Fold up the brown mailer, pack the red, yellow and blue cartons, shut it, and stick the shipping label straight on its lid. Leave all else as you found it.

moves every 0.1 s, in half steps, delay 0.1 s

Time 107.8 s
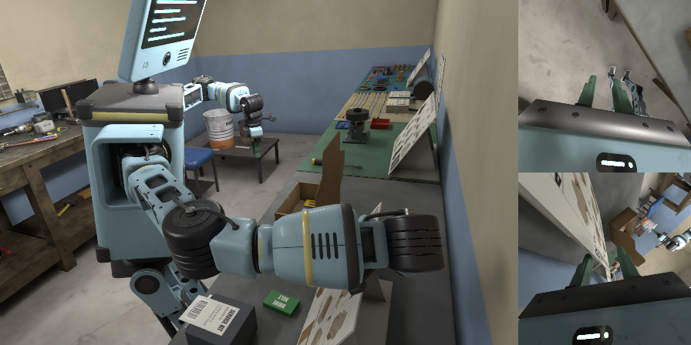C526 R540603382496562578421450536044e468575358 L484633575500600501520501402030e429569629

R500442500
R500462500
R500482500
hold
hold
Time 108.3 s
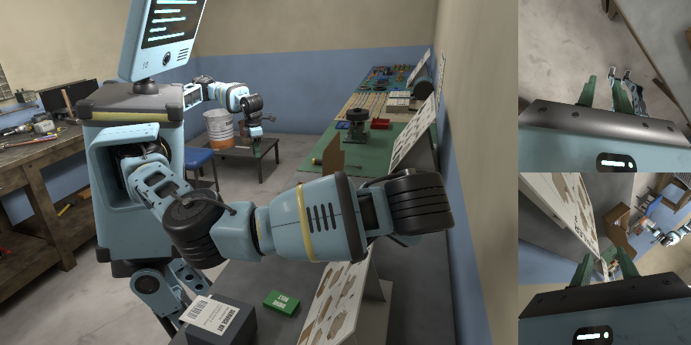C526 R540592382496562578421450536044e469573359 L484633575500600501520501402030e429569629

hold
B500503496
B501507490
B502512483
B503516477
B504521470
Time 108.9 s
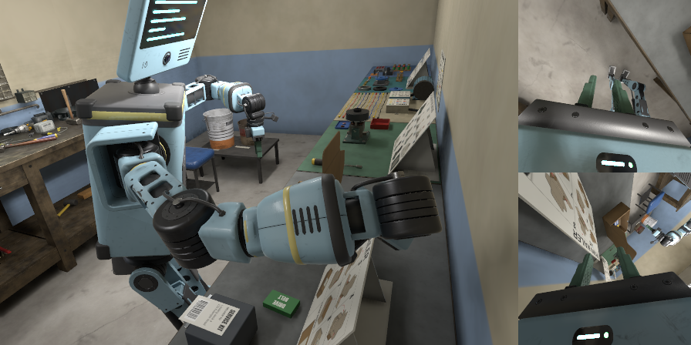C526 R534593380499562578423450539044e463573360 L487633575500600501516501401030e436569632

B505525464
B505528459
B505531455
B506533452
R500500500 B507535449
